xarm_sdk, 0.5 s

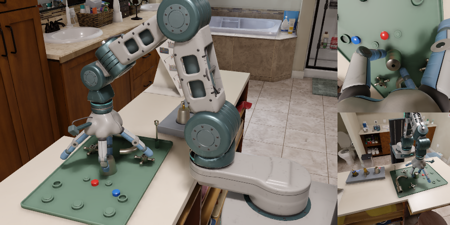R 539 -19 46, 0 0 -100, 39 -92 0, 57, tips 0 -38 157, 124 0 138, 0 38 157, -124 0 138. Base. Camera 83 696 589, 31 -85 -43, -94 -34 -1
arm.set_servo_cartesian([538.8, -19.3, 45.5, -179.8, 0.2, 22.7])
arm.set_gripper_position(302)
arm.move_thumb(0.0, -38.1, 157.3)
arm.move_index(123.8, 0.0, 137.9)
arm.move_middle(0.0, 38.0, 157.2)
arm.move_ring(-123.8, 0.0, 138.0)
base.move(0.0, 0.0, 0.0)

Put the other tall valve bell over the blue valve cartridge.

arm.set_servo_cartesian([538.1, -19.6, 39.3, -179.9, 0.1, 22.7])
arm.set_gripper_position(271)
arm.move_thumb(0.0, -32.1, 157.3)
arm.move_index(123.5, 0.0, 137.9)
arm.move_middle(0.0, 33.0, 157.2)
arm.move_ring(-123.3, 0.0, 138.4)
